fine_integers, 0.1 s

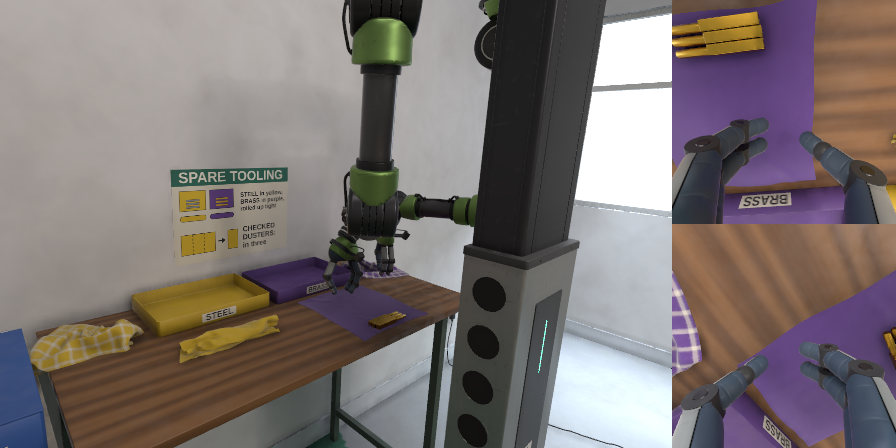R 407 -196 930, 0 0 -100, -88 47 0, 32, tips 0 -25 145, 12 24 147, -12 24 147. L 365 25 925, 1 -1 -100, 19 98 -1, 32, tips 0 25 145, 12 -24 147, -12 -24 147. Base. Camera -430 777 1344, 73 -66 -21, -66 -75 4
40687,-19625,93023,-16092,26968,-27,3194,0,-2507,14549,1151,2406,14651,-1152,2388,14676,36471,2514,92474,2999,31183,-115,3172,0,2475,14520,1152,-2394,14667,-1151,-2419,14684,0,0,0

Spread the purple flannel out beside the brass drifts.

41673,-18724,92555,-17370,26169,-9,3252,0,-2547,14544,1151,2418,14645,-1151,2442,14669,37682,2791,92321,5856,30864,-39,3212,0,2507,14496,1151,-2431,14677,-1151,-2489,14654,4,-11,-1
